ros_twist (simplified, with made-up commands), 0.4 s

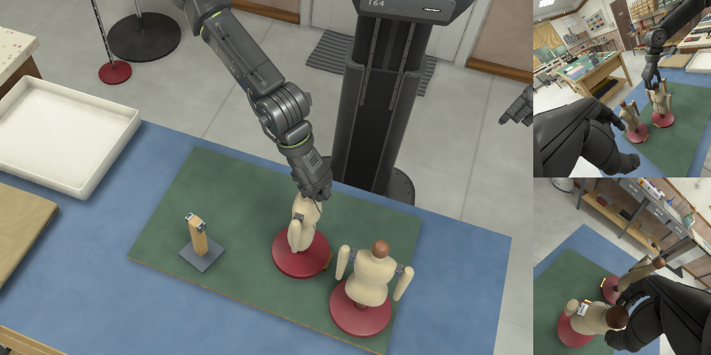R 532 -139 291, -10 -21 -97, 40 88 -24, 35, tips 13 15 104, 20 63 105, 5 63 105, -9 34 55, -18 33 48. L 433 188 464, -18 -26 -95, -82 57 0, 24, tips 12 -14 104, 13 -64 106, 5 -37 62, -8 -34 56, -18 -33 50. Base. Camera 1134 -91 1149, -57 -12 -81, -20 98 0

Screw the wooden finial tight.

right_twist: {linear: {x: -0.004, y: 0.001, z: -0.001}, angular: {x: 0.01, y: -0.01, z: 2.10}}
right_gripper: {position: 0.035}
right_thumb: {thumb_x: 0.000, thumb_y: 0.000, thumb_z: 0.000}
right_index: {index_x: 0.000, index_y: 0.000, index_z: 0.000}
right_middle: {middle_x: 0.000, middle_y: 0.000, middle_z: 0.000}
right_ring: {ring_x: 0.000, ring_y: 0.000, ring_z: 0.000}
right_little: {little_x: 0.000, little_y: 0.000, little_z: 0.005}
left_twist: {linear: {x: 0.001, y: -0.001, z: 0.000}, angular: {x: 0.00, y: 0.00, z: 0.00}}
left_gripper: {position: 0.024}
left_thumb: {thumb_x: 0.000, thumb_y: 0.000, thumb_z: 0.000}
left_index: {index_x: 0.000, index_y: 0.000, index_z: 0.000}
left_middle: {middle_x: 0.000, middle_y: 0.000, middle_z: 0.000}
left_ring: {ring_x: 0.000, ring_y: 0.000, ring_z: 0.000}
left_little: {little_x: 0.000, little_y: 0.000, little_z: 0.000}
cmd_vel: {linear: {x: 0.000, y: 0.000}, angular: {z: 0.000}}
